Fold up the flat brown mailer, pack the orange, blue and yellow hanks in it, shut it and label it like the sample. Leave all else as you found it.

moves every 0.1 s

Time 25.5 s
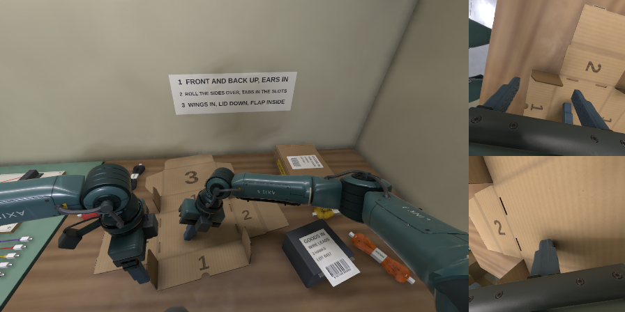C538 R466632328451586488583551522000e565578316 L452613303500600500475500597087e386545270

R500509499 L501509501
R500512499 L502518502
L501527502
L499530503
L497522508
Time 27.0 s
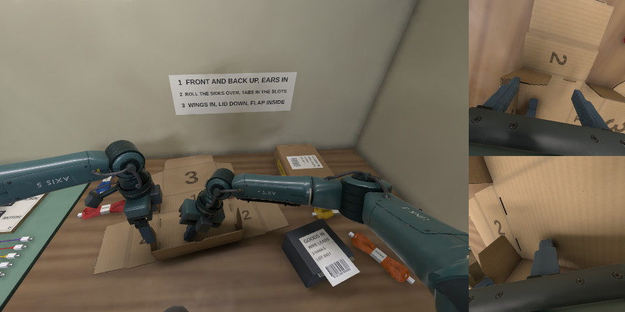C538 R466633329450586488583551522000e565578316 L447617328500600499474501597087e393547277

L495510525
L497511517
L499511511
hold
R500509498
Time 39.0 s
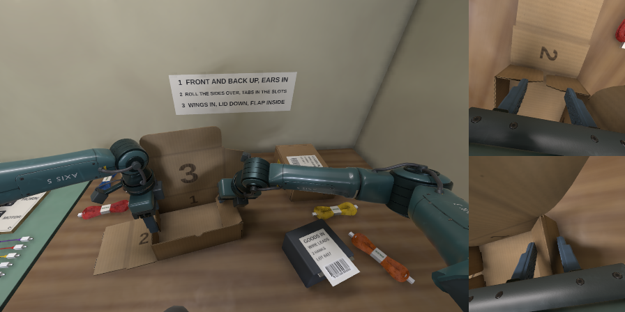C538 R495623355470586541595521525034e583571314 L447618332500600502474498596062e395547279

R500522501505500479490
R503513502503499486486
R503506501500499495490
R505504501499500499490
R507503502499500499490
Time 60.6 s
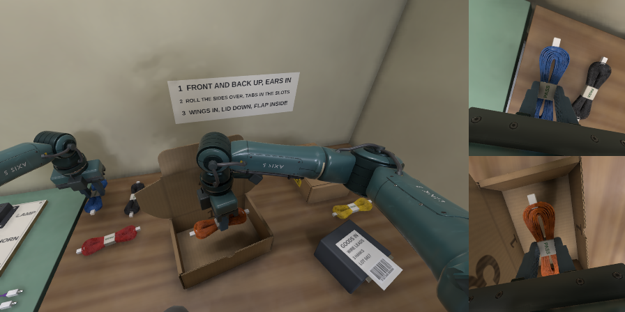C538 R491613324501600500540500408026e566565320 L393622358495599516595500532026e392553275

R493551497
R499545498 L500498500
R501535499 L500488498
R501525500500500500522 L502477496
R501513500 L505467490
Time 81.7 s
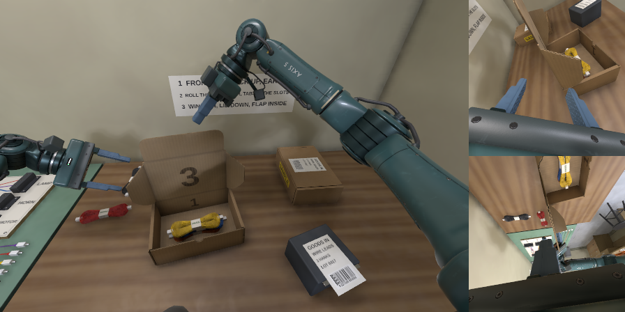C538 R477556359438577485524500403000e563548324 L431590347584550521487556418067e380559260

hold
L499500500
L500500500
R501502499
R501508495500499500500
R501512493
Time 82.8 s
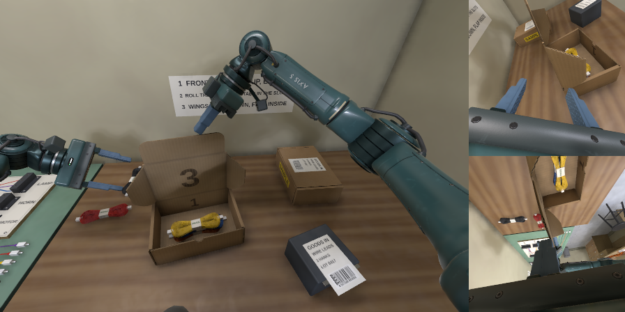C538 R479561353437576485525501403000e568553323 L431590347584550521487556418067e380559261

R506520476499499499500
R505528478
R503533482
R504531486
R503531492
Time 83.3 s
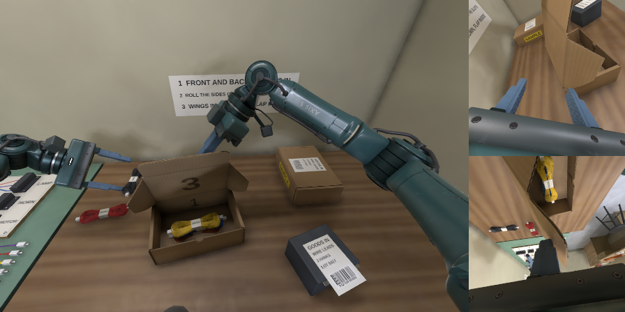C538 R481573343437576484525500403000e576561319 L431590347584550521487556418067e380559261

R501531498
R499529503
R498528507
R498528509
R496519512
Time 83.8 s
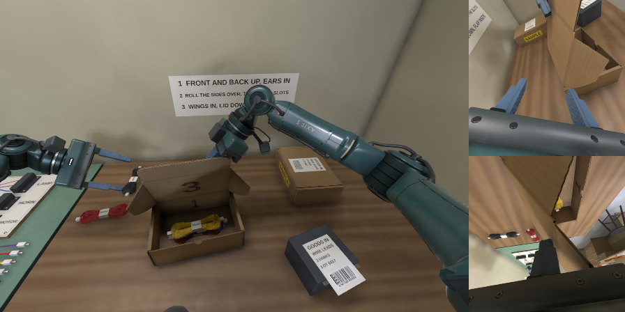C538 R481583345437576484525500403000e577566318 L431590347584550521487556418067e380559261

R497516509
R498505498
R505494488
R516484484
R531478487502499503515
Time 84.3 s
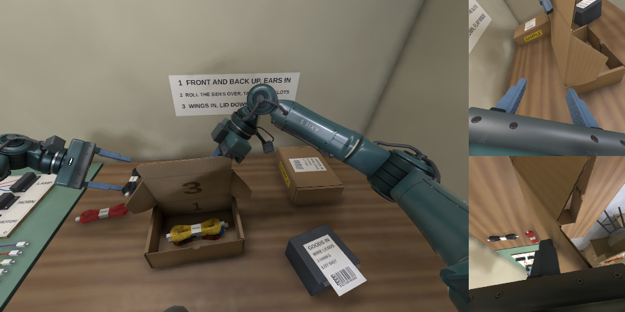C538 R484582342438577483525499403000e580565317 L431590347584550521487556418067e381559261

R542478494504496505500
R549482502506491508540
R551487510509487512538
R550494519513484516540
R541505530516482518540
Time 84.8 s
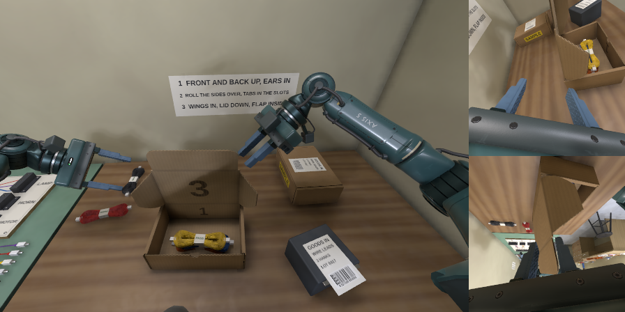C538 R509574344429568483540519410034e599565306 L431590347584550521487556418067e380559261

R527516537517481519533
R507526538516484518500
R491530535514488514500
R482527529510492509500
R479520522506495505500
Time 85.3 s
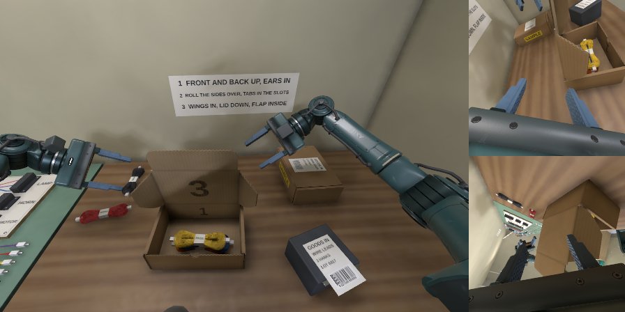C538 R513585363417551478550553431067e591573308 L431590347584550521487556418067e380559261

R479513514 L500500500
R483508508
hold
R498501501
hold
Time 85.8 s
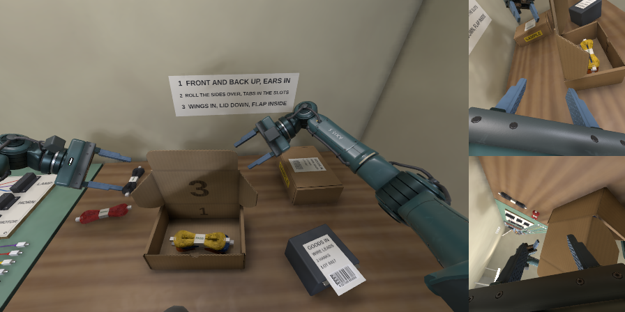C538 R506589367416550478550555434067e584574312 L431590347584550521487556418067e380559261

hold
B500501499
B498506493
B495513483
B493521472
R500499499501500500500 B491527465
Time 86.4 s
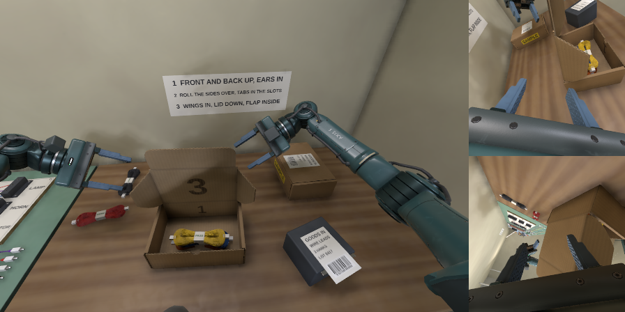C538 R506589367416550478550555434067e584574314 L431590347584550521487556418067e381559260

R500500500 B490531460
B489533458
B489533459
B490530462
B492526467
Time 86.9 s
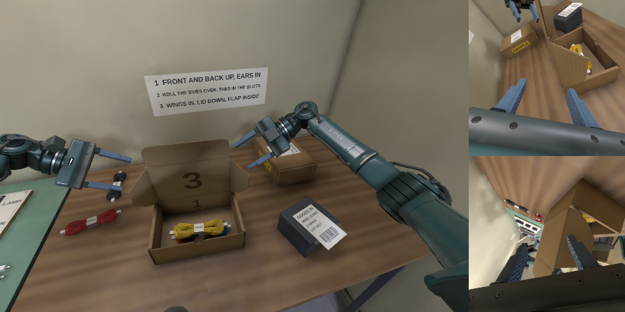C538 R506589367416550479550556434067e584574314 L431590347584550521487556418067e381559260

B494519475
B496511485
hold
hold
hold
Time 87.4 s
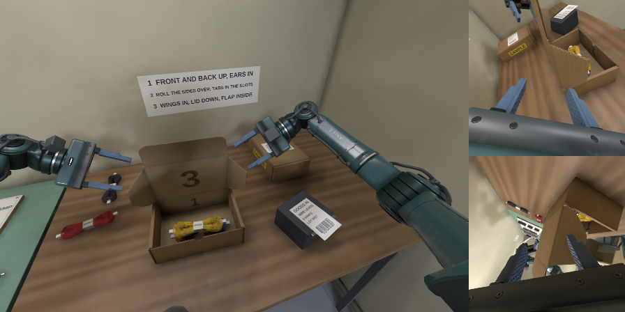C538 R506589367416550478550556434067e584574311 L431590347584550521487556418067e380559261

hold
hold
R503490500 L502500492509500503500
R505479499500500500460 L503500486517499505500
R505468495500501499460 L502500488514499503500
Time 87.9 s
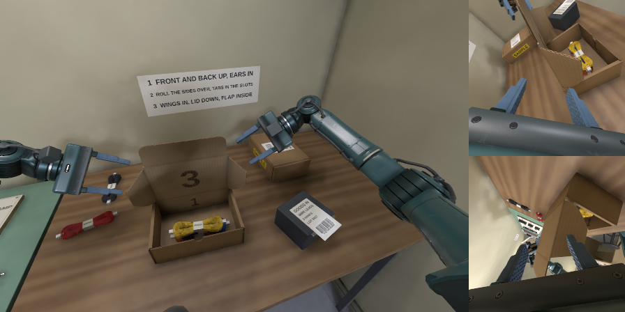C538 R508583366416550478550556434061e585573312 L432590343582550529485567427067e377559255

R502463490498503497460 L501500495
R496461483494508493460
R488459475491513488460
R478460472490516486462
R469464474489518486500
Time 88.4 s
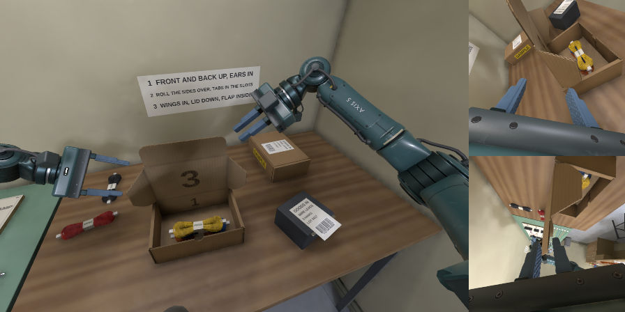C538 R501562355423563488544538418016e590563313 L432590343582549530485568428067e376560252

R461473480490518487500
R457479485491517488500
R461486489492515490500
R467492493493513491500
R478503497496508495500
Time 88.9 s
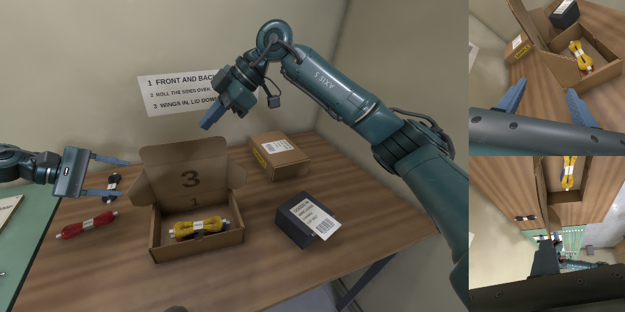C538 R482554348434575497525518405000e577552320 L432590343582549530485568428067e376560252

R488511500
R496510501
hold
hold
R500503498
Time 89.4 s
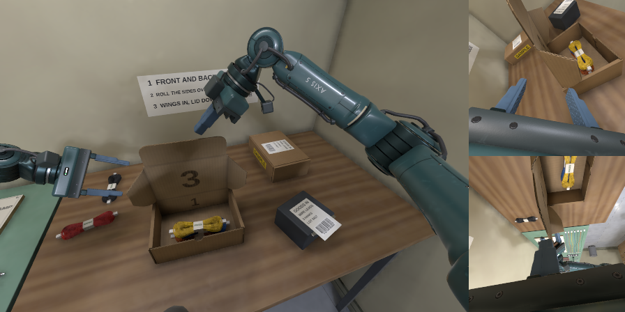C538 R480557348434575497524517404000e575552321 L432590343582549530485568428067e376560252

R500506497
R500508498
R500508499
R501508500
R501507500
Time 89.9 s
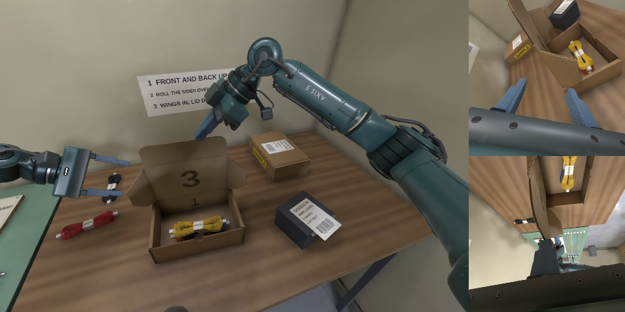C538 R480561348434575497524518405000e576554320 L432590343582549530485568428067e376560252

R502508493
R504511486
R506517481
R506524480
R505533483
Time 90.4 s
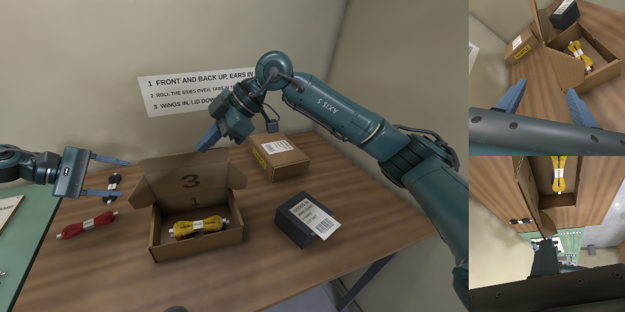C538 R482564339433574498524519405000e581557319 L432590343582549530485568429067e376560253

R504541488
R502544494
R501539497
R500532502
R499527507
